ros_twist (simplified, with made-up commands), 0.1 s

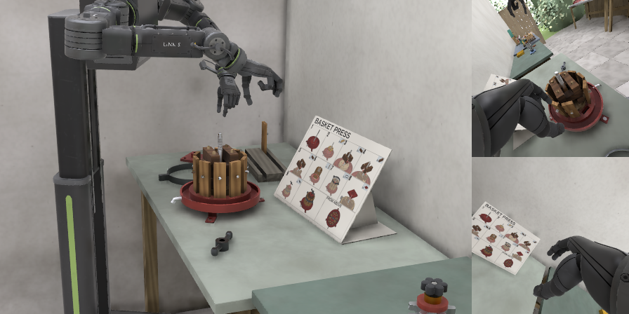R 492 -330 450, 20 19 -96, 89 38 26, 59, tips 12 4 105, 20 75 105, 6 75 106, -9 34 55, -18 33 50. L 323 187 276, -18 -9 -98, -45 89 0, 27, tips 12 -12 105, 12 -67 105, 6 -37 62, -8 -34 55, -18 -34 49. Base. Camera 605 -2062 847, -10 95 -31, 99 11 1

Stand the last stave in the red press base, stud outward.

right_twist: {linear: {x: 0.000, y: 0.000, z: 0.000}, angular: {x: 0.00, y: 0.00, z: 0.00}}
right_gripper: {position: 0.059}
right_thumb: {thumb_x: 0.000, thumb_y: 0.000, thumb_z: 0.000}
right_index: {index_x: 0.000, index_y: 0.000, index_z: 0.000}
right_middle: {middle_x: 0.000, middle_y: 0.000, middle_z: 0.000}
right_ring: {ring_x: 0.000, ring_y: 0.000, ring_z: 0.000}
right_little: {little_x: 0.000, little_y: 0.000, little_z: 0.000}
left_twist: {linear: {x: 0.041, y: 0.125, z: 0.006}, angular: {x: 0.03, y: 0.00, z: 0.65}}
left_gripper: {position: 0.027}
left_thumb: {thumb_x: 0.000, thumb_y: 0.000, thumb_z: 0.000}
left_index: {index_x: 0.000, index_y: 0.000, index_z: 0.000}
left_middle: {middle_x: 0.000, middle_y: 0.000, middle_z: 0.000}
left_ring: {ring_x: 0.000, ring_y: 0.000, ring_z: 0.000}
left_little: {little_x: 0.000, little_y: 0.000, little_z: 0.000}
cmd_vel: {linear: {x: 0.000, y: 0.000}, angular: {z: 0.00}}
